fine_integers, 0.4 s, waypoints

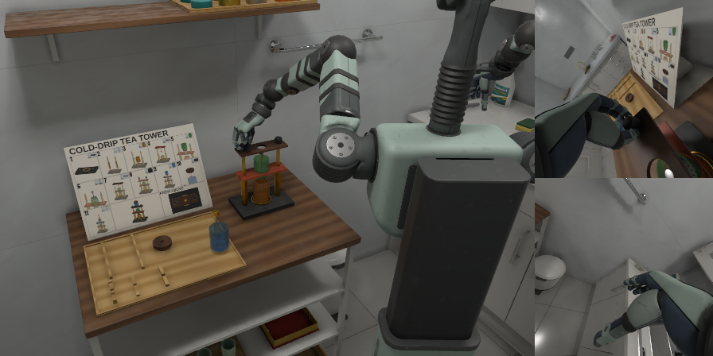R 418 -237 428, 0 0 -100, 100 0 0, 81, tips 13 -10 103, 18 89 104, 3 90 105, -11 90 102. L 465 448 251, -1 4 -100, 54 -84 -4, 16, tips 14 -26 104, 19 -56 105, 5 -52 105, -9 -36 46. Base. Camera -768 360 879, 85 1 -52, 1 -100 0
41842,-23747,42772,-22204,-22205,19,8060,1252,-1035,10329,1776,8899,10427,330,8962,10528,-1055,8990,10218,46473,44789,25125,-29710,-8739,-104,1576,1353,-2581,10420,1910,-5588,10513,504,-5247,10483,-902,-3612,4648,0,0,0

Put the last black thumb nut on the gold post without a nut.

41842,-23747,42772,-22199,-22195,17,8060,1251,-1033,10330,1776,8897,10428,329,8961,10529,-1056,8988,10219,46073,44784,24925,-30693,4377,-198,194,1372,-4283,9918,1769,-4361,10124,468,-4715,10226,-905,-3615,4641,22,-16,-6
